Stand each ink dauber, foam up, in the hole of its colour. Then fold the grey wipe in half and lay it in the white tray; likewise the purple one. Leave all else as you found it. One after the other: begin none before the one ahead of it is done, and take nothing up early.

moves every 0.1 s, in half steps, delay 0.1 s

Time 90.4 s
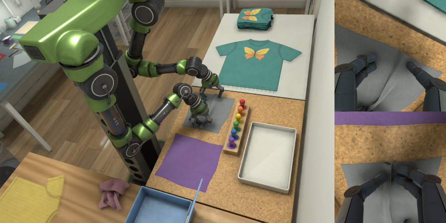C547 R487767465499600501408498539011t500489642i512520645m488514644e407725417 L505767510499600500600501493058t500541646i512466647m488465647e405712534

L502508499500498500500t500487498i500510498m500510498
Rt500503500i500493500m500497500 L500506500t500485498i500512498m500511498
Rm500497500 Lt500487498i500513498m500511498
R499502498500502500500t500503500i500494500m500497500 Lt500489498i500512498m500509499
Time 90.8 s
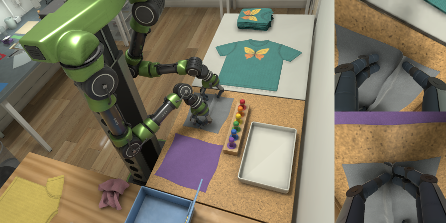C547 R487767465499600501408499539003t500493641i512515644m488510644e407725417 L505767510499600500600501494037t500529644i512474645m488475645e405712534

Ri500493499m500497500 Lt500490498i500510498m500508499
Rt500503500m500497500 Lt500491499i500508499m500508499
Rt500503499i500493498m500496499 Lt500493499i500507499m500507499
L500502500t500494499i500506499m500507499
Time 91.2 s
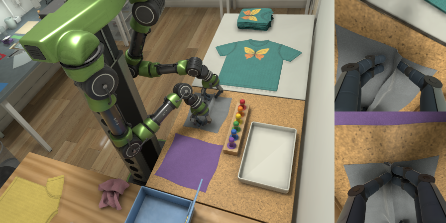C547 R487767465499600501408498540000t500494641i512512644m488509644e407725417 L505767510499600500600501494020t500520642i512484644m488482644e405712534

Rt500504499i500494499m500496499 Lt500494499i500506499m500506499
Lt500494499i500505500m500505500
Li500504500m500504500
Rt500504499m500495499 Lt500496500i500504500m500504500
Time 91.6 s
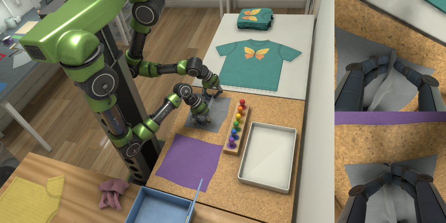C547 R487767465499600501408499540000t500495642i512510645m488508644e407725417 L505768510499600500600501494007t500514641i512490643m488489644e405712534

Ri500494498 L499502498t500496500i500504500m500504500
L500502500500498500500t500496500i500504500m500504500
Rt500505498m500494498 Lt500496499i500504499m500504499
Lt500496499i500504499m500505499
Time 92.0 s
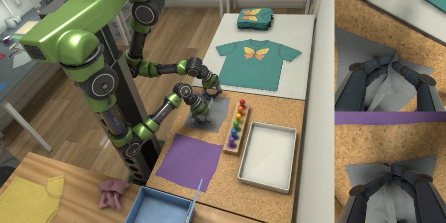C547 R487767465499600501408499540000t500495642i512510645m488508645e407725417 L505768510499600499600501495001t500511642i512493644m488492644e405712534

Lt500496499i500504499
hold
Li500505499
Lm500505499
Lt500495499
R501500497t500501499i500498499m500498499
R501496497t500486503i500510502m500511502 Li500506498m500505498
R499492498t500473503i500523502m500524502 Lt500494498m500506498
Rt500470503i500524502m500528502
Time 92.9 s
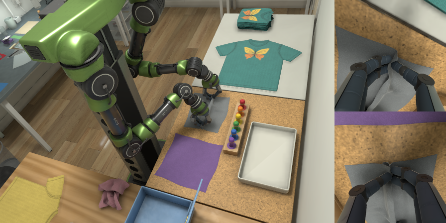C547 R487767465499600501408499540000t500493642i512511645m488509645e407725417 L505767510499600500600501495000t500510643i512494644m488493645e405712534

Rt500478501i500519500m500522500
R500498500t500487500i500510500m500511500
Rt500495500
R502496499
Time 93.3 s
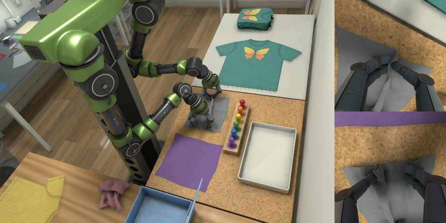C547 R487766465499600501408499540056t500463645i512535647m488536646e407725417 L505767510499600500600501495000t500510643i512494644m488493645e405712534

hold
hold
R500498500
R498494501
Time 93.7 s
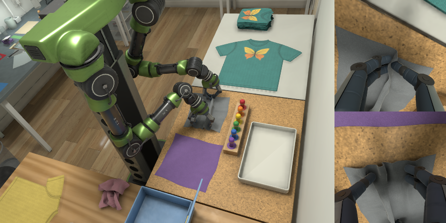C547 R487766465499600501408499540058t500462645i512536647m488537647e407725418 L505767510499600500600501495000t500510643i512494644m488493645e405712534

R498492501
R500490500
R500492500
R500490500
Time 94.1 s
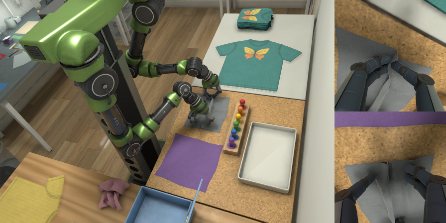C547 R487764465499600501408499539058t500462645i512536647m488537647e407725418 L505767510499600500600501495000t500510643i512494644m488493645e405712534

R500490500
R500490500
R500492500
hold
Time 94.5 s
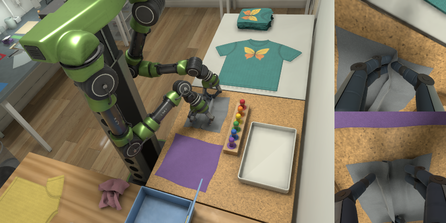C547 R487763465499600501408499540058t500462645i512536647m488537647e407725418 L505767510499600500600501495000t500510643i512494644m488493645e405712534

hold
hold
R499510498500498500500t500501500i500499500m500499500
R501520497500494500500t500504500i500496500m500497500
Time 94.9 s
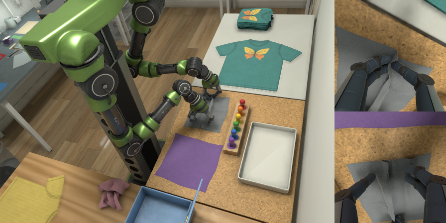C547 R487762465499600501408499540058t500462645i512536647m488537647e407725418 L505767510499600500600501495000t500510643i512494644m488493645e405712534

R501526497t500502500i500499500m500498500
R502524499498496501500t500505499i500496499m500496499
R500518500t500499500i500501500m500499500
R500514500t500499500i500501500m500501500
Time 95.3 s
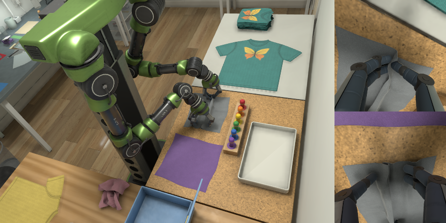C547 R488766465498600500407499537051t500465645i512534646m488534646e406725417 L505767510499600500600501495000t500510643i512494644m488493645e405712534

hold
Rt500498501m500501500
hold
Rt500497501i500502500
Rm500502500
Rt500496501
R500504500i500502501m500502501
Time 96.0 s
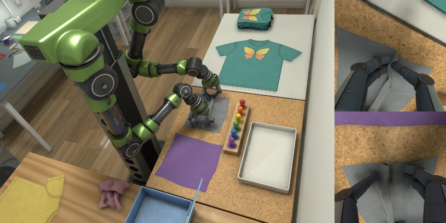C547 R488767465499600500407499537053t500465645i512534647m488535647e406725417 L505767510499600500600501495000t500510643i512494644m488493645e405712534

R500502500t500495501i500503501
hold
R500504500
R500504500500500500500
Rt500496501m500501500
Ri500502500
Rt500496500
hold
Rt500503500i500497500m500496500
Rt500505500i500495500m500495500
hold
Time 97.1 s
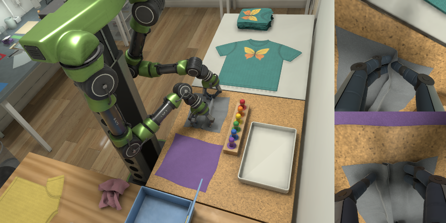C547 R488767465499600500407499537054t500463646i512535647m488535647e406725417 L505767510499600500600501495000t500510643i512494644m488493645e405712534

Rt500505500i500495500m500495500
Rt500506500i500495500m500495500
Ri500495500m500494500
Rt500501500i500495500m500494500
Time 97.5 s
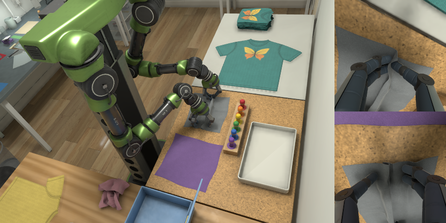C547 R488767465499600500407500537048t500466646i512531647m488531647e407725417 L505767510499600500600501495000t500510643i512494644m488493645e405712534

Ri500494500m500494500
R497506499501502502500m500494500
Ri500494500
R499506498500502500500i500494499m500493499
Ri500494499m500493499
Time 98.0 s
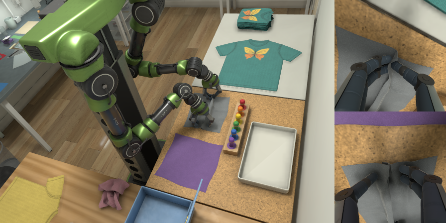C547 R487767465499600500407499537044t500465646i512526647m488527647e407725417 L505767510499600499600501495000t500510643i512494644m488493645e405712534

Ri500494499m500493499
Ri500495500m500499499
R499506498
R499506498501502502500i500496501m500501500
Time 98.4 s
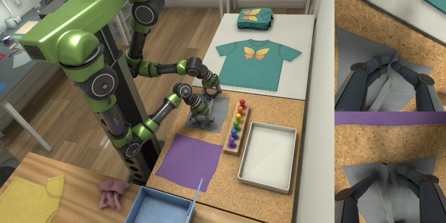C547 R488767465500600500407500537038t500466646i512519646m488523647e406725417 L505767510499600499600501495000t500510643i512494644m488493645e405712534

Ri500495500
hold
Rt500503499i500497499m500498500
R499508498500502500500t500509498i500494498m500494499
Rt500514497i500490497m500491498
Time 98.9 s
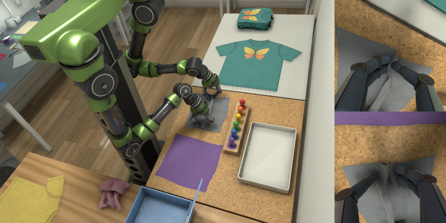C547 R487767465499600500408499538036t500467645i512518647m488523647e407725417 L505767510499600499600501495000t500510643i512494644m488493645e405712534

Rt500514497i500489496m500490497
Rt500510498i500488497m500491498
Rt500507498i500488497m500493498
R502502499t500506499m500494499
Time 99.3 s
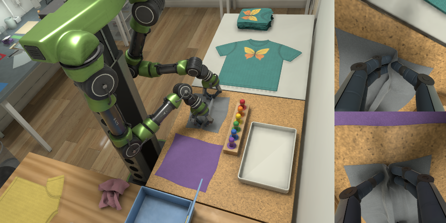C547 R487767465499600500408499539014t500480643i512509644m488513644e406725417 L505767510499600500600501495000t500510643i512494644m488493645e405712534

Rt500506499i500494499m500495499
Ri500495500m500496500
Rt500504500i500495500m500496500
Rt500504499i500495499
Rt500504499i500494498m500496499
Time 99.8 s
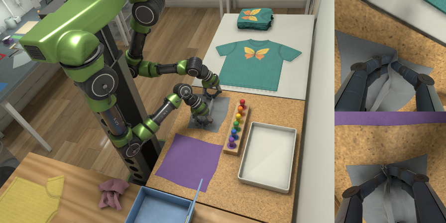C547 R487767465499600500408499539002t500486642i512503644m488508644e406725417 L505767510499600500600501495000t500510643i512494644m488493645e405712534

Rt500505499i500494498m500496499
hold
Ri500494498
Ri500493498m500497499
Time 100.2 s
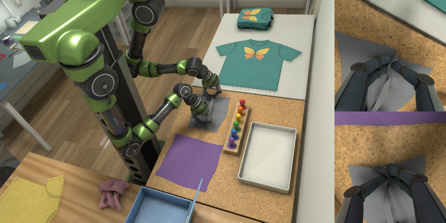C547 R487767465499600500408499539000t500487643i512502645m488505644e406725417 L505767510499600499600501495000t500510643i512494644m488493645e405712534

Rt500505498m500496499
R500500500 L500502500
R500496500i500492497 L500498500
R500488500t500506498 L500490500
R500480500 L499480498i500506498m500506498
R500464500m500497499 L499464498t500494498
R500446500 L500446496i500506498
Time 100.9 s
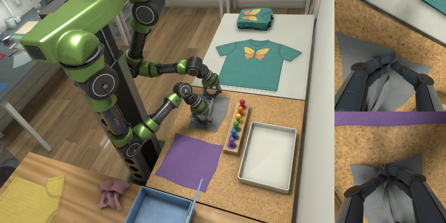C547 R488766465499600500408499539000t500487643i512501645m488504644e407725417 L505766510499600500600501495000t500509643i512495644m488495644e405712534

R504430498 L503430492i500507498m500505498
R511424490 L508422483500502500500t500494498
R519420480m500497499 L517420474500504500500
R530418466 L529418462500508500500t500493497i500507497m500506498
